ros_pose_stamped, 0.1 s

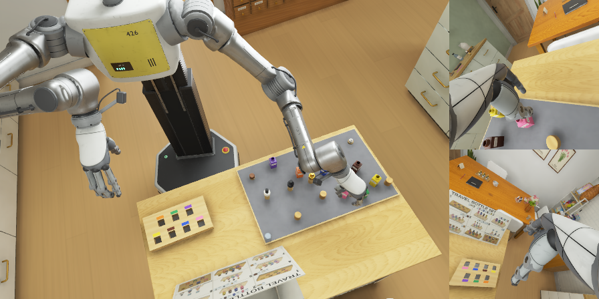R 562 11 548, 0 0 -100, 100 0 0, 104, tips 9 -10 133, 25 112 135, 7 113 135, -11 113 131. L 539 683 107, -1 0 -100, -63 -78 1, 22, tips 14 -24 134, 16 -77 136, 7 -48 80, -11 -43 71. Base. Camera 951 365 1253, -51 -9 -86, 5 99 -13
right_pose: {position: {x: 0.5622, y: 0.0112, z: 0.5477}, orientation: {x: 0.707, y: 0.707, z: -0.001, w: 0.000}}
right_gripper: {position: 0.1037}
right_thumb: {thumb_x: 0.0088, thumb_y: -0.0100, thumb_z: 0.1331}
right_index: {index_x: 0.0249, index_y: 0.1122, index_z: 0.1349}
right_middle: {middle_x: 0.0065, middle_y: 0.1127, middle_z: 0.1353}
right_ring: {ring_x: -0.0114, ring_y: 0.1131, ring_z: 0.1314}
left_pose: {position: {x: 0.5394, y: 0.6832, z: 0.1071}, orientation: {x: 0.943, y: -0.331, z: -0.003, w: 0.002}}
left_gripper: {position: 0.0222}
left_thumb: {thumb_x: 0.0142, thumb_y: -0.0240, thumb_z: 0.1341}
left_index: {index_x: 0.0164, index_y: -0.0773, index_z: 0.1356}
left_middle: {middle_x: 0.0065, middle_y: -0.0476, middle_z: 0.0805}
left_ring: {ring_x: -0.0109, ring_y: -0.0434, ring_z: 0.0715}
base: {forward: 0.0000, left: 0.0000, turn_left: 0.000}

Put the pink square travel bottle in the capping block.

right_pose: {position: {x: 0.5623, y: 0.0112, z: 0.5476}, orientation: {x: 0.707, y: 0.707, z: -0.002, w: 0.000}}
left_pose: {position: {x: 0.5341, y: 0.6851, z: 0.1094}, orientation: {x: 0.943, y: -0.331, z: -0.003, w: 0.002}}
left_gripper: {position: 0.0221}
left_thumb: {thumb_x: 0.0142, thumb_y: -0.0234, thumb_z: 0.1340}
left_index: {index_x: 0.0161, index_y: -0.0775, index_z: 0.1356}
left_middle: {middle_x: 0.0065, middle_y: -0.0475, middle_z: 0.0805}
left_ring: {ring_x: -0.0111, ring_y: -0.0434, ring_z: 0.0710}
base: {forward: 0.0002, left: -0.0001, turn_left: 0.000}
